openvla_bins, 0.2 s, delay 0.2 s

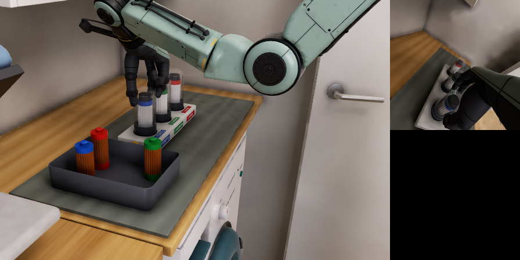R -128 -91 987, -5 91 41, 48 -34 81, 68, tips 19 12 148, 31 100 150, 8 100 150, -14 48 80. Camera 474, 4 -91 -41

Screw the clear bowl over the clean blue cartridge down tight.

132 113 120 129 104 117 151 128 128 128 128 128 128 128 128 128 128 128 128
